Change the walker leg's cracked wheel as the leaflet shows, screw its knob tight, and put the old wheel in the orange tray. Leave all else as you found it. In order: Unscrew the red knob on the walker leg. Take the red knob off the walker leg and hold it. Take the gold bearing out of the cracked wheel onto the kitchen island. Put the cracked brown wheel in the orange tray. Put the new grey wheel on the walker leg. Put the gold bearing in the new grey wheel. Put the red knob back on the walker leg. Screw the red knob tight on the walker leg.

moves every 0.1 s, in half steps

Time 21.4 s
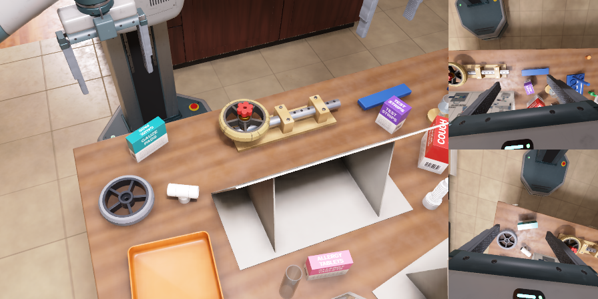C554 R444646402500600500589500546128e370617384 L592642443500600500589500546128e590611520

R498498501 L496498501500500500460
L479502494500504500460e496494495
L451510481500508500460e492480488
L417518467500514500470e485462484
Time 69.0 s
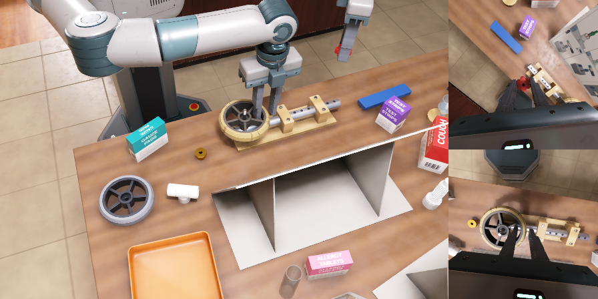C554 R524685413500600500594500535030e440620400 L572660440500600500475500403035e583590524

hold
hold
hold
R498498501500500500470
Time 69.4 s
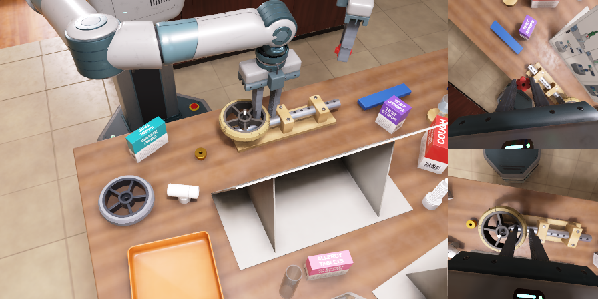C554 R524687413500600500594500535030e440621399 L572660440500600500475500403035e583590524

hold
hold
hold
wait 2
R496480501
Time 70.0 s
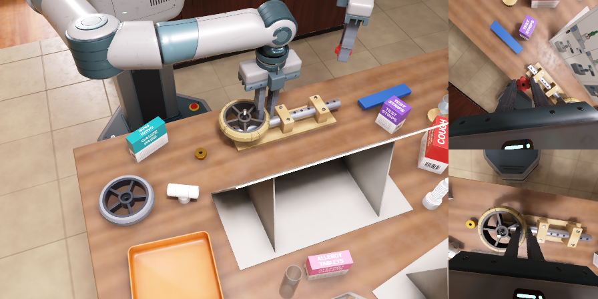C554 R524687412500600500594500535017e440621399 L572660440500600500475500403035e583590524

R496462501
R496446501
R496436501
R496432501
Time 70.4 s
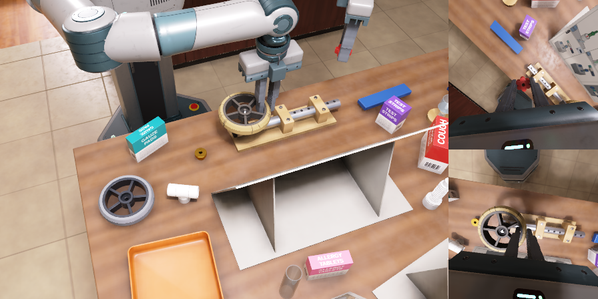C554 R524679412500600500594500535017e440617400 L572660440500600500475500403035e583590524

R498432501
R496432501
R498436501
R496454501
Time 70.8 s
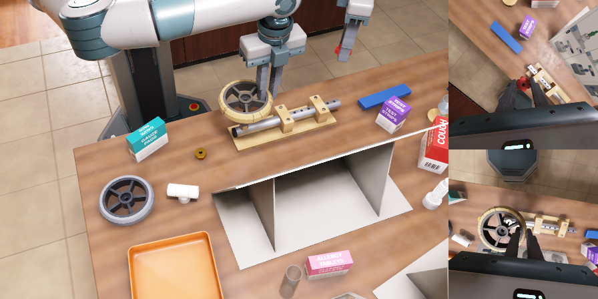C554 R524669412500600500594500535017e440612402 L572660440500600500475500403035e583590524

hold
R496488501
hold
hold
hold
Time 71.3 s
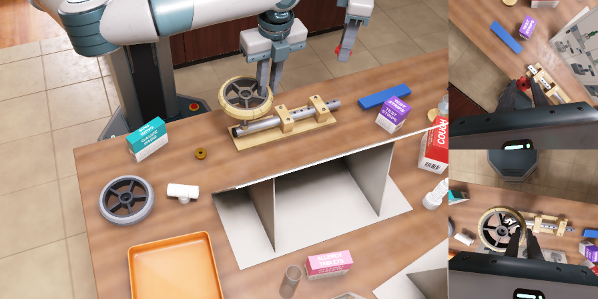C554 R524667412500600500594500535017e440610402 L572660440500600500475500403035e583590524

R475490487498528501500
R452482473498558501500e459480481
R430474456500586500500e433472470
R418470449500600500500
